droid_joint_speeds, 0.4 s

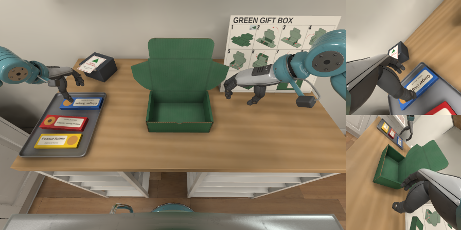R joints 50 56 -37 120 75 -75 -14, 451 -214 151, 13 -7 -99, 48 88 0, 50, tips 16 14 124, 21 79 125, 4 79 125. L joints 72 69 -74 99 61 -51 33, 542 378 91, 2 0 -100, -100 7 -2, 69, tips 15 -4 125, 21 -89 125, 4 -89 125. Torso joints 344. Base. Head 0 54. Camera 128 0 510, 58 0 -81, 0 -100 0

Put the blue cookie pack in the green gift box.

[0.00, 0.00, 0.00, 0.00, 0.00, 0.00, 0.00, 0.48, 0.000, 0.000, 0.000, 0.000, 0.000, 0.000, 0.000, 0.000, 0.000, -0.07, -0.06, -0.11, -0.15, -0.12, 0.16, 0.13, 0.28, 0.000, 0.000, 0.000, 0.000, 0.000, 0.000, 0.000, 0.000, 0.000, -0.001, 0.000, 0.000, 0.000, 0.00, 0.00]
